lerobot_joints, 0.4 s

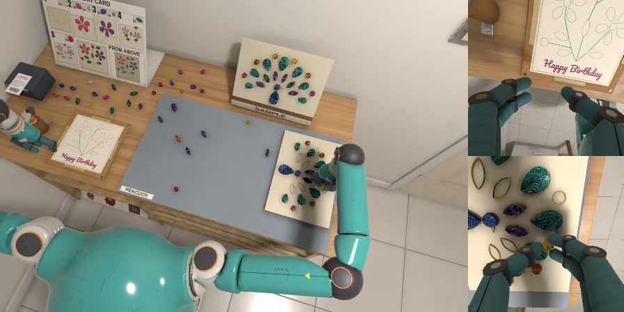R joints 110 120 -73 95 108 -93 97, 417 -555 865, 1 1 -100, -8 -100 -1, 6, tips 0 -12 146, 12 11 147, -12 11 147. L joints 146 114 -88 120 -68 103 -51, 393 384 912, 1 0 -100, 0 -100 0, 40, tips 0 29 145, 12 -28 147, -12 -28 147. Torso joints 277. Base. Camera 65 -296 1812, 40 5 -92, 14 -99 1
{"right_j1.pos": 109.6, "right_j2.pos": 120.3, "right_j3.pos": -73.0, "right_j4.pos": 94.9, "right_j5.pos": 108.2, "right_j6.pos": -92.7, "right_j7.pos": 97.1, "right_grip.pos": 5, "right_thumb_x.pos": 0.0, "right_thumb_y.pos": -12.0, "right_thumb_z.pos": 145.6, "right_index_x.pos": 11.5, "right_index_y.pos": 10.9, "right_index_z.pos": 147.0, "right_middle_x.pos": -11.5, "right_middle_y.pos": 11.4, "right_middle_z.pos": 146.9, "left_j1.pos": 145.8, "left_j2.pos": 114.0, "left_j3.pos": -88.3, "left_j4.pos": 120.5, "left_j5.pos": -67.8, "left_j6.pos": 103.2, "left_j7.pos": -51.1, "left_grip.pos": 32, "left_thumb_x.pos": 0.0, "left_thumb_y.pos": 29.3, "left_thumb_z.pos": 145.4, "left_index_x.pos": 11.5, "left_index_y.pos": -27.8, "left_index_z.pos": 146.8, "left_middle_x.pos": -11.5, "left_middle_y.pos": -27.8, "left_middle_z.pos": 146.8, "t1.pos": 276.9, "forward.pos": 0.0, "left.pos": 0.0, "turn_left.pos": 0.0}

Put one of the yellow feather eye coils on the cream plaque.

{"right_j1.pos": 107.9, "right_j2.pos": 121.4, "right_j3.pos": -74.7, "right_j4.pos": 94.4, "right_j5.pos": 108.1, "right_j6.pos": -90.0, "right_j7.pos": 98.2, "right_grip.pos": 0, "right_thumb_x.pos": 0.0, "right_thumb_y.pos": -7.9, "right_thumb_z.pos": 144.1, "right_index_x.pos": 11.5, "right_index_y.pos": 8.4, "right_index_z.pos": 146.2, "right_middle_x.pos": -11.5, "right_middle_y.pos": 6.5, "right_middle_z.pos": 144.9, "left_j1.pos": 145.8, "left_j2.pos": 113.9, "left_j3.pos": -88.3, "left_j4.pos": 120.5, "left_j5.pos": -67.8, "left_j6.pos": 103.2, "left_j7.pos": -51.1, "left_grip.pos": 32, "left_thumb_x.pos": 0.0, "left_thumb_y.pos": 29.6, "left_thumb_z.pos": 145.7, "left_index_x.pos": 11.5, "left_index_y.pos": -27.8, "left_index_z.pos": 146.9, "left_middle_x.pos": -11.5, "left_middle_y.pos": -27.8, "left_middle_z.pos": 146.9, "t1.pos": 277.0, "forward.pos": 0.0, "left.pos": 0.0, "turn_left.pos": 0.0}
